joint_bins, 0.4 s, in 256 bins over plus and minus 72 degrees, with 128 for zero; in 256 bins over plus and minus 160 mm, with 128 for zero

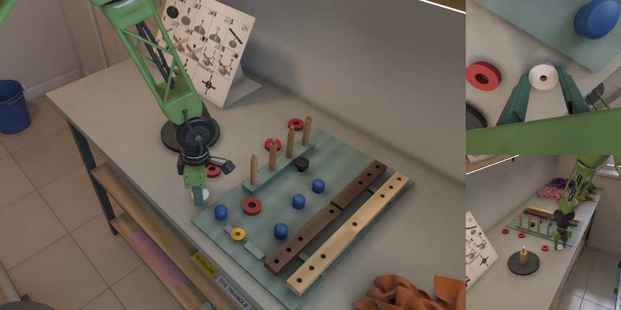R joints 2 43 121 0 17 21, 736 -29 3, 0 0 -100, -39 -92 0, 45. Torso joints 666. Base. Camera 596 -678 773, 24 68 -69, 93 -35 -2

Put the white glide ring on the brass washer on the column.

124 121 126 128 137 124 98 128 128 128 128
